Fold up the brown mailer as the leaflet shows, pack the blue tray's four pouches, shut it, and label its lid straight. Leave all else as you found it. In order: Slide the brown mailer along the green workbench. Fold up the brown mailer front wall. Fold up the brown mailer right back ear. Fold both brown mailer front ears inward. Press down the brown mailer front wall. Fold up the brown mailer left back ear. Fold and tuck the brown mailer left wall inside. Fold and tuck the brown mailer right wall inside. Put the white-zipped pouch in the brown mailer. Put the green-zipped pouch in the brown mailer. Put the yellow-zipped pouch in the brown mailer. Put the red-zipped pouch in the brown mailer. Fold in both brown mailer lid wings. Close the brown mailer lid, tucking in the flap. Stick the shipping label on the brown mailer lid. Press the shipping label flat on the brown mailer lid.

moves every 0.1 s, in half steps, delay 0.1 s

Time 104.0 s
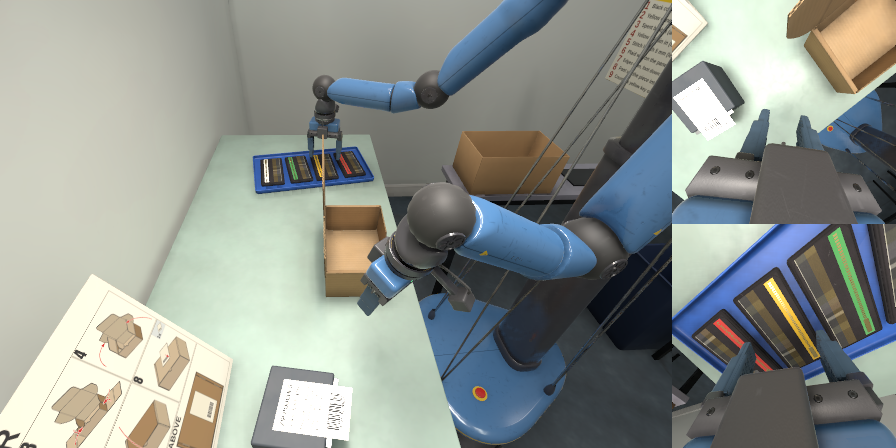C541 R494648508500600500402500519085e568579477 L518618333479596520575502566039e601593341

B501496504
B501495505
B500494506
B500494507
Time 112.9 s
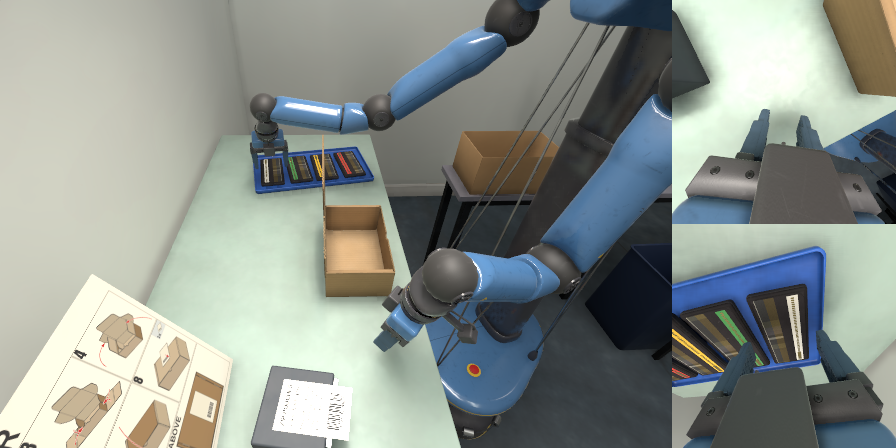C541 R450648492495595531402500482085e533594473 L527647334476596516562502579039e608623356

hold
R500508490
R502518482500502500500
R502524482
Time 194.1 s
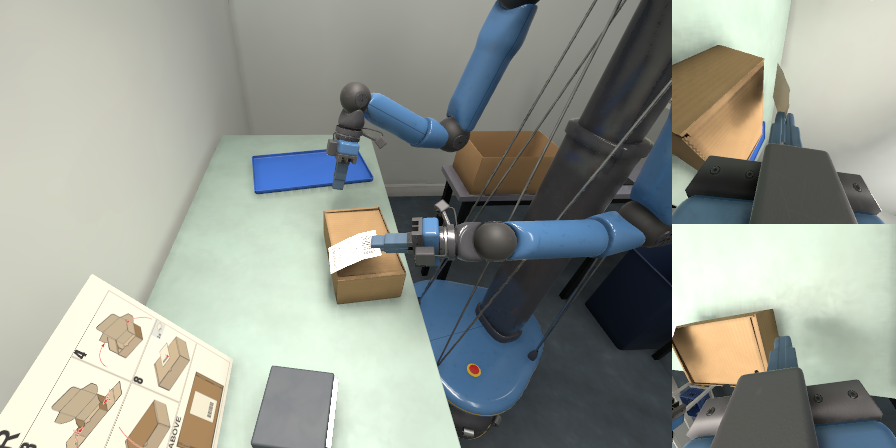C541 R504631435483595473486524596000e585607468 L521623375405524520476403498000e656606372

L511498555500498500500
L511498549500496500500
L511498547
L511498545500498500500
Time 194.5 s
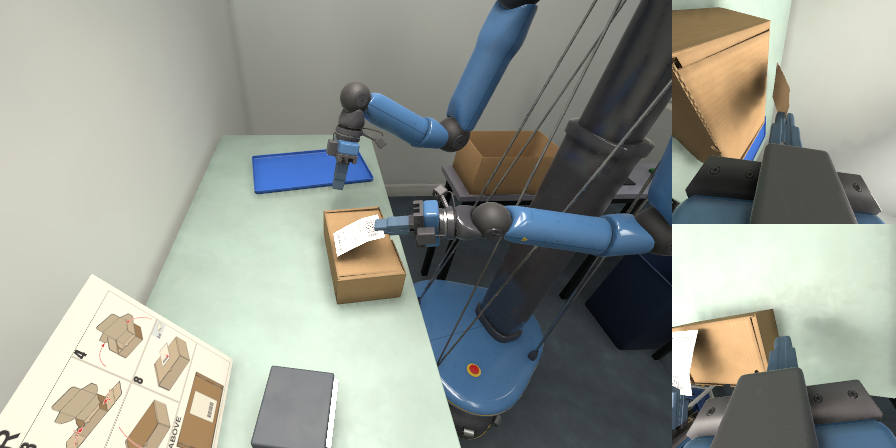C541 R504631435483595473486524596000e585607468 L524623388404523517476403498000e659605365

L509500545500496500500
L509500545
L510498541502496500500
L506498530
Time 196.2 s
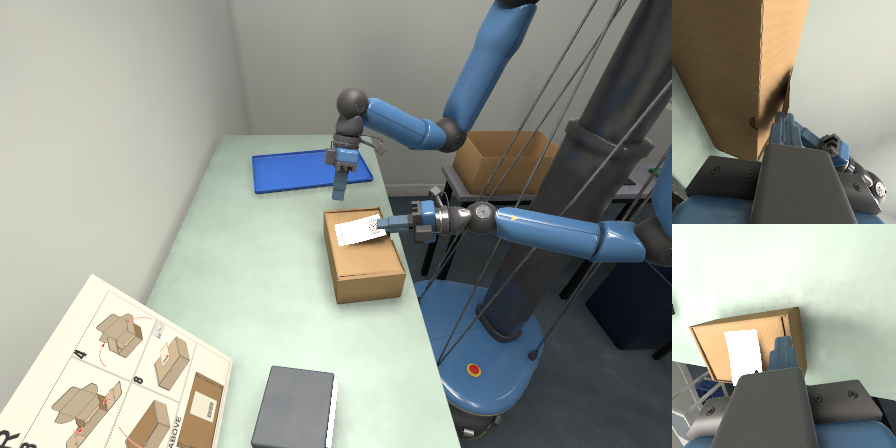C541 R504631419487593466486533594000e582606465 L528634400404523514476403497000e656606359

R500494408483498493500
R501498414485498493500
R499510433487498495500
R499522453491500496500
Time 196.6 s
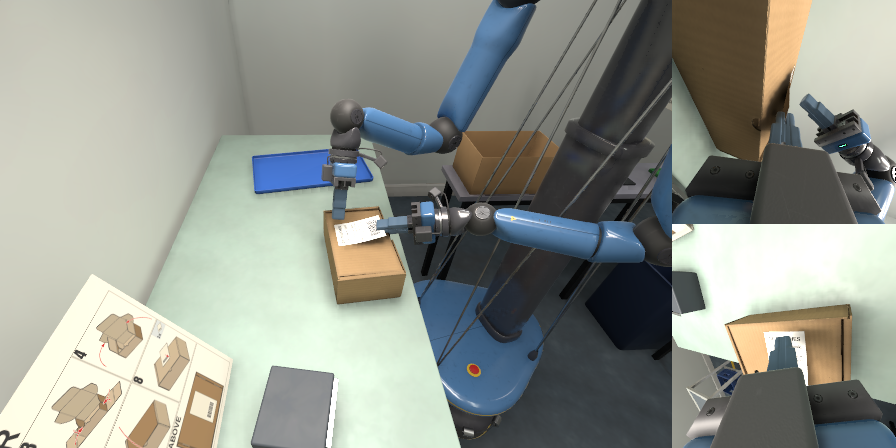C541 R504631400493589455487544589000e576604460 L528635400404523514476403496000e655606359

R500528478
R501530494 L500500500500500500513
R502528502
R500522502
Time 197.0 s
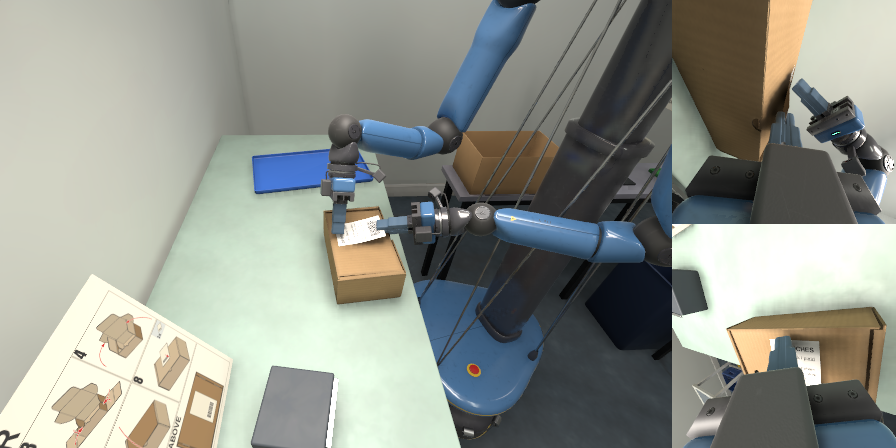C541 R504637395495588453488546588000e576603458 L527635400404523514476403496000e655606359

R500512502
L502500500
L512498502
L524494501
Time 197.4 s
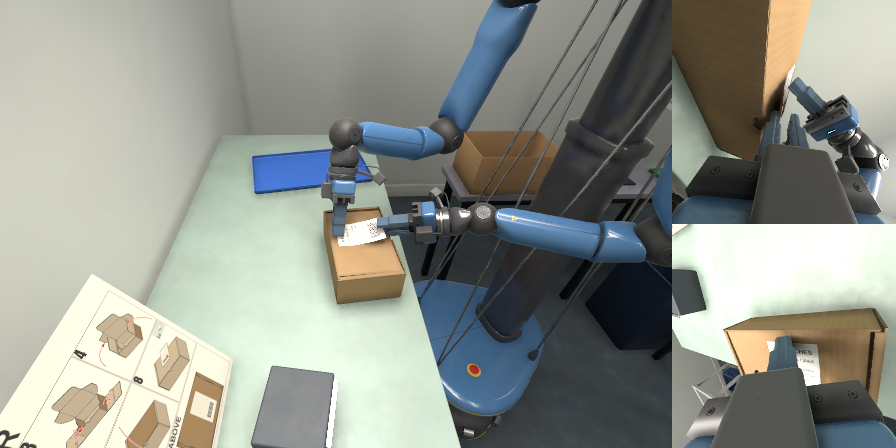C541 R504638395494588452488547587000e577603459 L528634400404523514476403496013e656606359

L529492489
R500508502 L523492476500500500507
R500498500 L516492460
R500488500 L510492449
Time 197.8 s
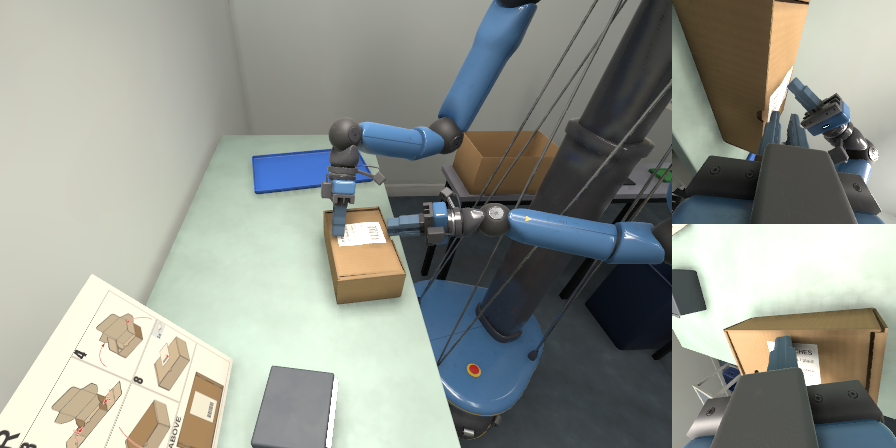C541 R504638395494588452488547587000e577604459 L534633397404523514476403497013e661604356

R504480501 L508490451498500500513
R512484502 L507490463
R518494504 L506494471
R518498504 L505496475
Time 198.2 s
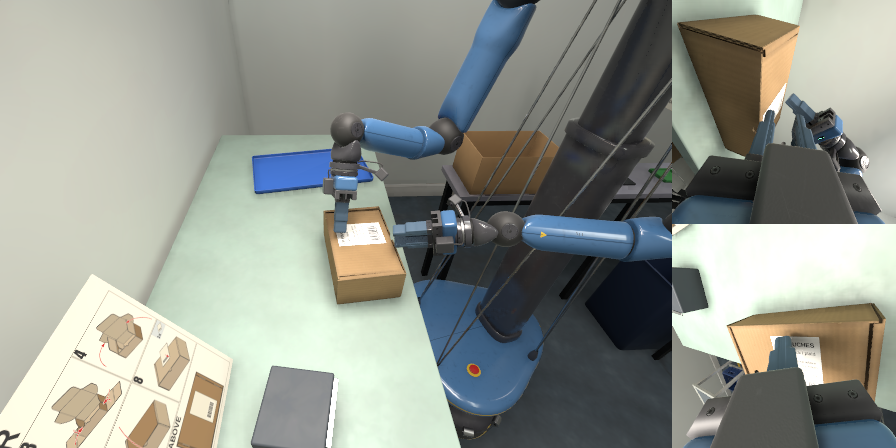C541 R506635395494588453488546588000e577604459 L536631387404523514476403497026e668602360

R516498503 L503494474
R516498503 L503496474
R518500502 L503496474500500500506
R516502501 L506496471
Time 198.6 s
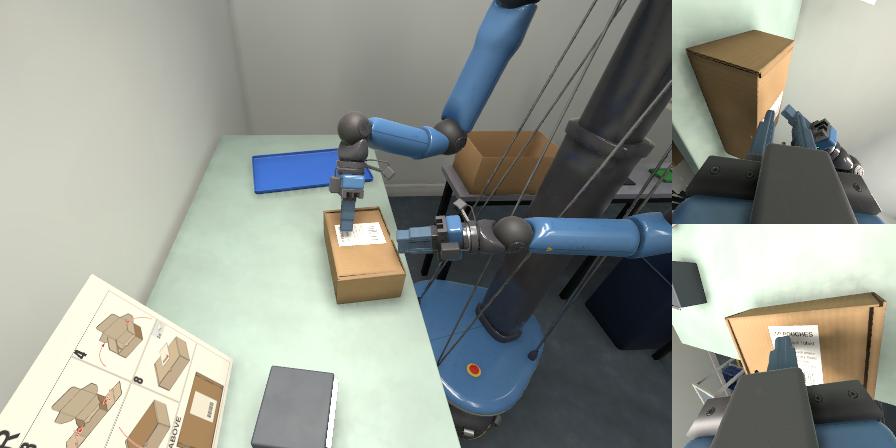C541 R509635396494588453488546588000e580605460 L537630381404524514476403497026e671601364

R514506503 L507494467
R514508503 L507494467
R512506502 L504492468
R510510502 L506492460500500500505
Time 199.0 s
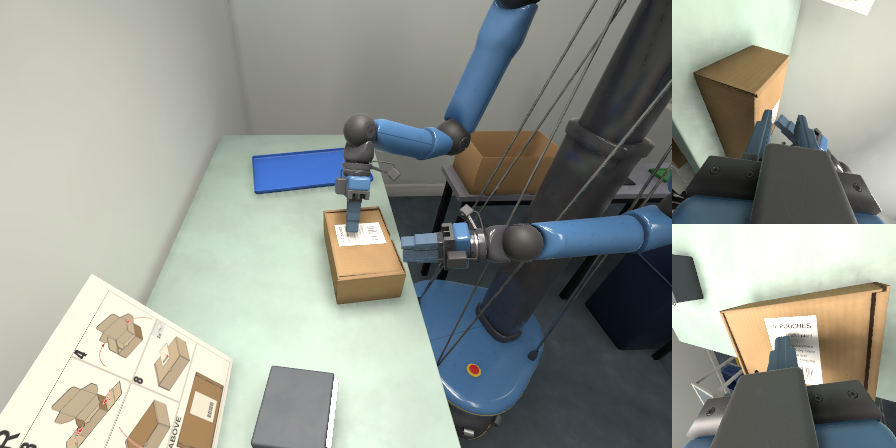C541 R513636397494588453488546588000e583606461 L538629374404523514476403497032e673600371

R506518501 L509490443
R502520500 L513488437500500500503
L510490449
R500504500 L505494466
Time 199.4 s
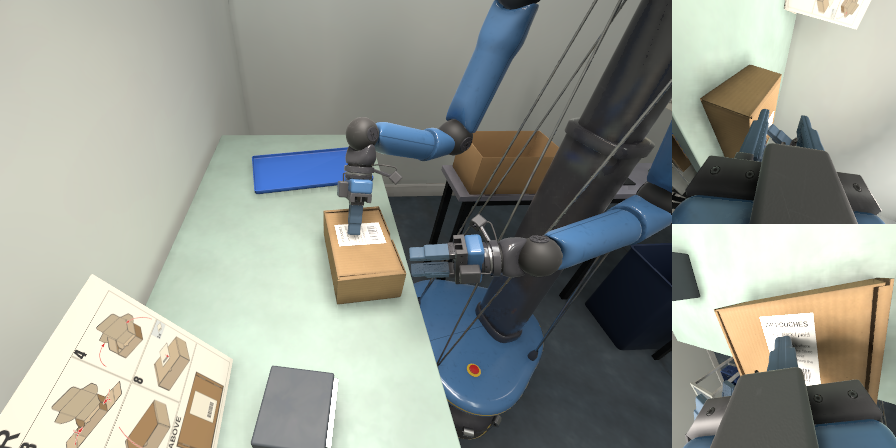C541 R514638397494588452488547588000e585606462 L541627362404523514476403497040e671600382

R500490500 L499498484500500500500
R510480500 L499500496
R532480504
R547494507
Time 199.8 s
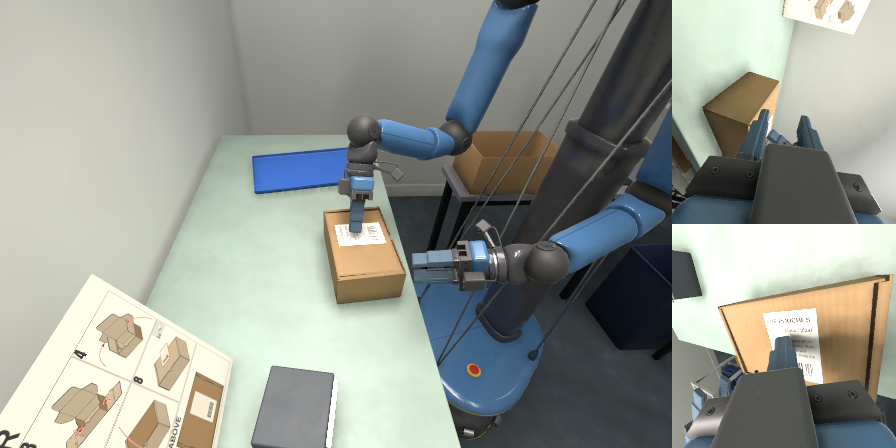C541 R515636397494588453488546588000e585606462 L540626359404523514476403497040e668600386

R544506507
R528516504
R510522502
R500522500
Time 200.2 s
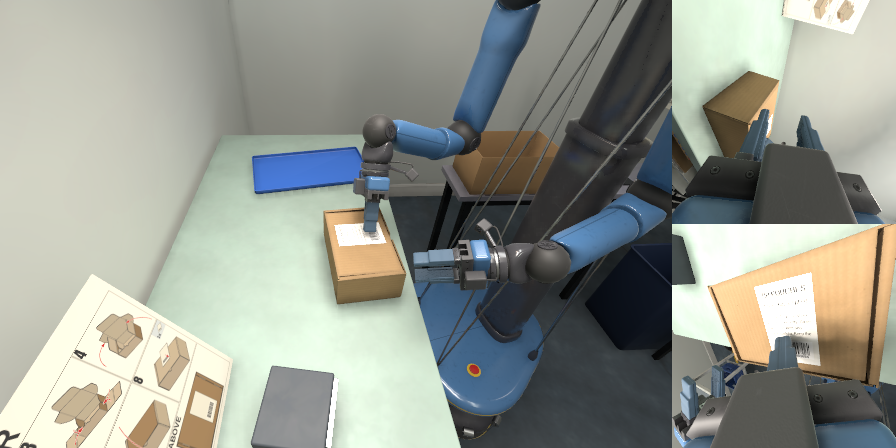C541 R523638398494588453488546588000e592608465 L541626359404523514476403497040e668600386

hold
R500504500
R500488500
R499472506500500500510
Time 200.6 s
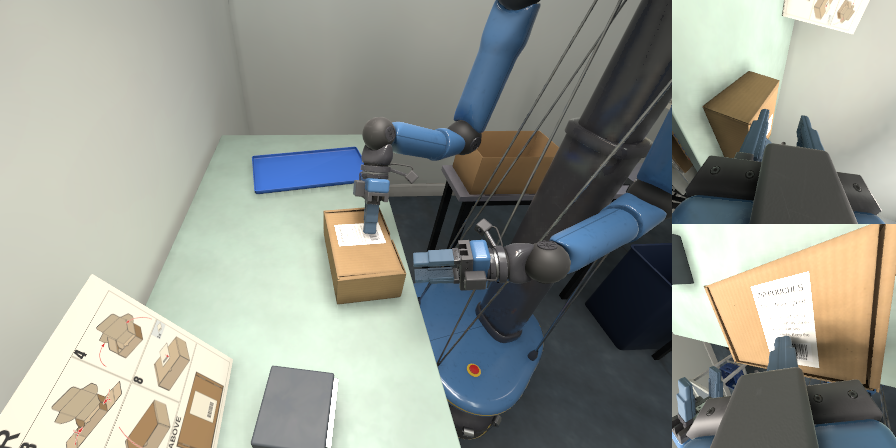C541 R523638398494588453488547588000e593608466 L541626359404523514476403497040e668600386

R495460524502500502507
R493462547503500505512
R487476573503502505500
R486490591505502505517
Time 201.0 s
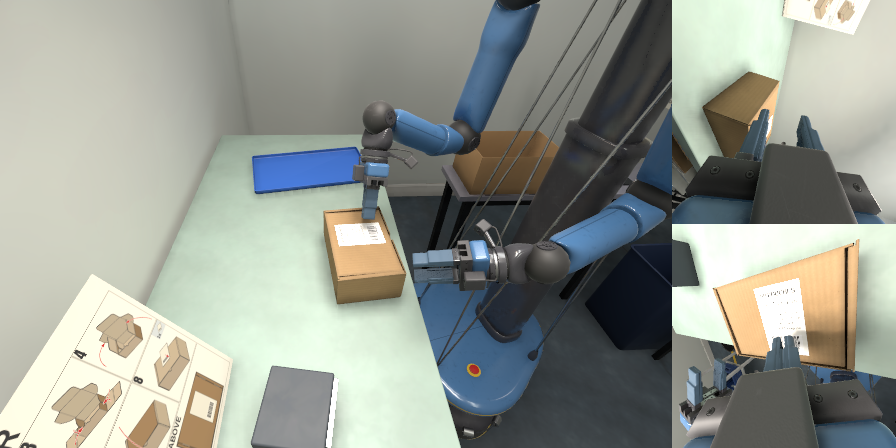C541 R522631406492588454487545588004e592608466 L541626359404523514476403497040e668600386

R485498595505502507500
R483498596505504507508
R485496597507504507500
R486496593507502507508
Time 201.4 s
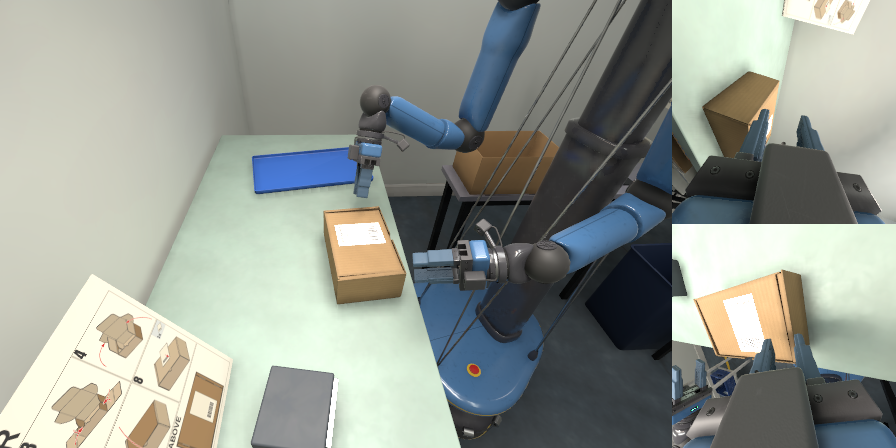C541 R518630427487589457487542590029e597609470 L541626359404523514476403497040e668600386

R486498591505502505500
R486498579505502505503
R488498559503502505500
R493500537504502503500
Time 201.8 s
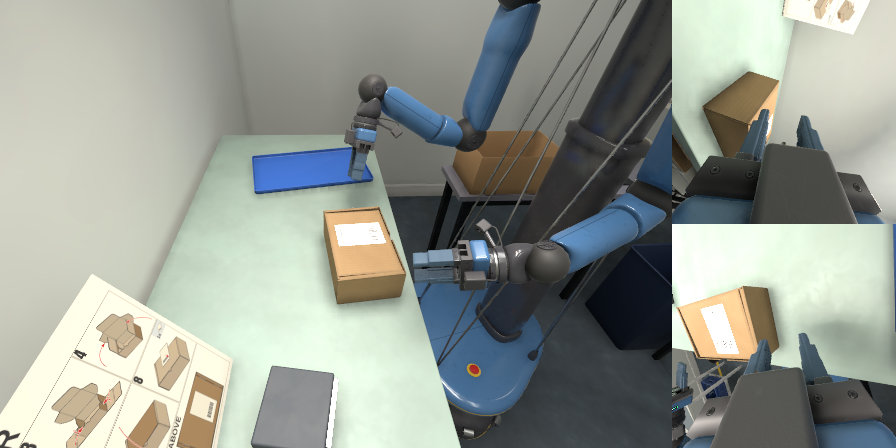C541 R515629446482590460487538591040e599609472 L541626359404523514476403497040e668600386

R497500516
hold
R500500500
hold
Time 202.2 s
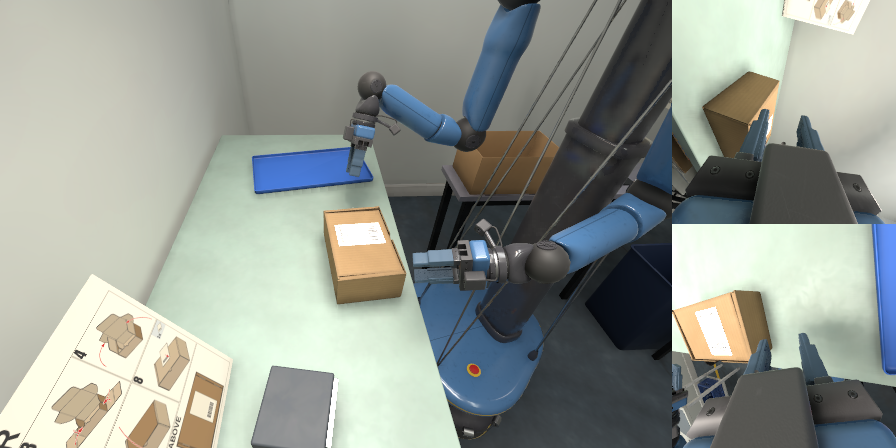C541 R515629449481590461487537592040e599609472 L541626359404523514476403497040e668600386

hold
hold
hold
hold
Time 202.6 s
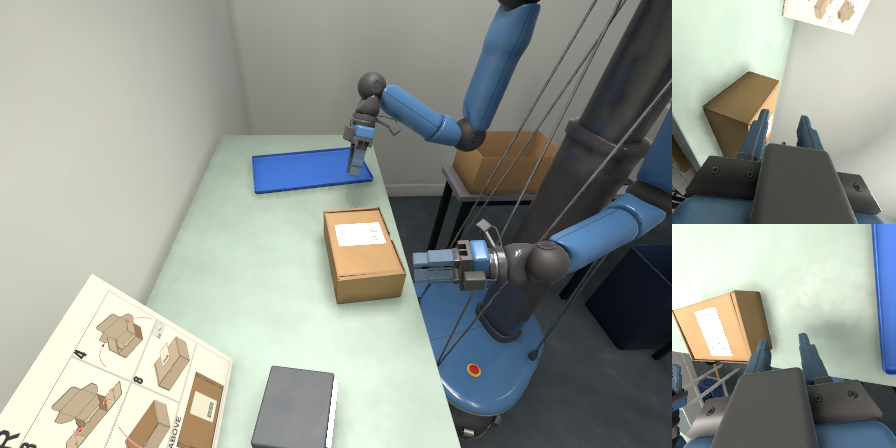C541 R515629449481590461487537592040e599609472 L541626359404523514476403497040e668600386

hold
hold
hold
hold
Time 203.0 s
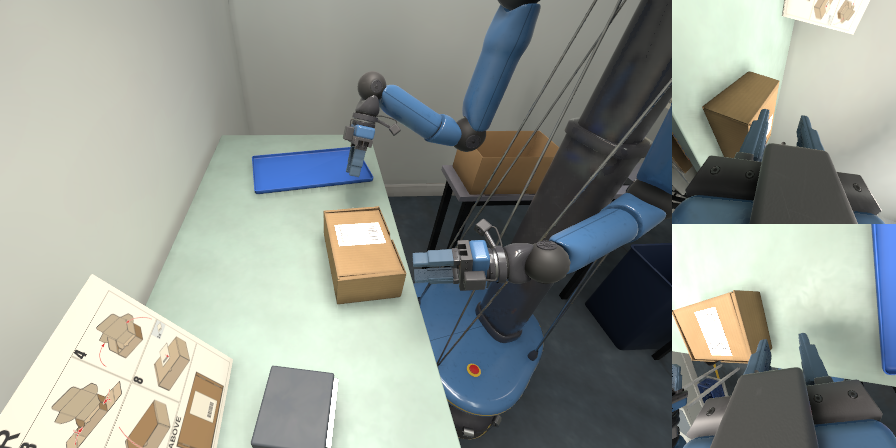C541 R515629449481590461487537592040e599609472 L541626359404523514476403497040e668600386

done
